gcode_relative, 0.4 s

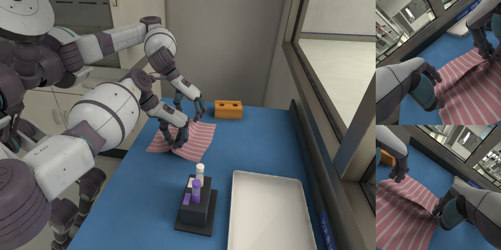R 639 83 872, 0 0 -100, 99 14 0, 0, tips 23 41 153, 33 61 155, 9 61 155. L 620 272 867, 0 0 -100, -100 -3 0, 46, tips 21 -24 153, 34 -91 155, 9 -91 155. Base. Camera 913 -522 1411, -29 77 -57, 94 35 0

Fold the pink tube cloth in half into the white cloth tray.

T1 G91 G1 X0.0 Y0.0 Z0.0 A0.0 B0.0 C0.0 S0.2
T2 G91 G1 X1.5 Y-1.4 Z-0.8 A0.0 B0.1 C-0.3 S46.3
